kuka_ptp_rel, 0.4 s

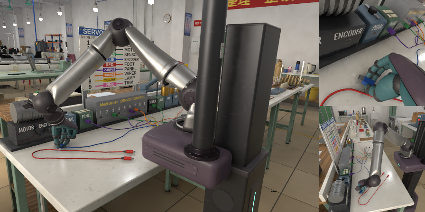R joints -15 57 37 91 103 -72 -27, 530 237 17, 14 7 -99, 46 -89 0, 10, tips 15 35 124, 24 60 125, 6 60 125, -10 40 63, -21 39 57. Torso joints 649. Base. Camera -305 611 403, 63 -74 -25, -75 -66 4

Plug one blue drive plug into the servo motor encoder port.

GRIP(0.0)
SET_thumb({thumb_x -0.2, thumb_y -0.3, thumb_z 0.7})
SET_index({index_x -0.2, index_y -1.9, index_z 0.0})
SET_middle({middle_x 0.6, middle_y -1.1, middle_z -0.2})
SET_ring({ring_x 0.1, ring_y 0.0, ring_z -4.7})
SET_little({little_x -0.4, little_y 0.8, little_z -3.4})
